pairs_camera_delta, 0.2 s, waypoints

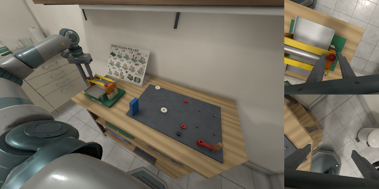R 560 252 259, 0 72 70, 29 67 -69, 128. L -385 -121 682, 0 72 69, -100 -1 1, 37. Base. Head 29 44. Camera 546, 0 -72 -70

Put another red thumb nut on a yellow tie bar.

R: position x=+0 y=+0 z=+0 rotation rx=+0.0 ry=+0.0 rz=+0.0 | L: position x=+2 y=-11 z=-12 rotation rx=+0.0 ry=-0.4 rz=-0.3 | base forward=+0 left=+0 turn_left=+0.0 | head pan=-0.1 tilt=+0.0
